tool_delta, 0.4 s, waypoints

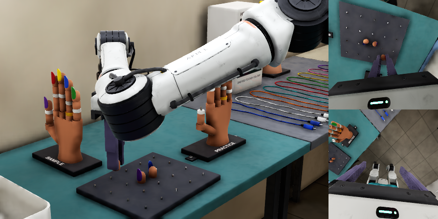R 441 204 1162, 0 100 0, 100 0 -9, 128. L -106 483 1059, -1 100 0, -32 0 -95, 18. Camera 553, 0 32 95, 100 0 0

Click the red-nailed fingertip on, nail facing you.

R500500500 L550399417500501450482
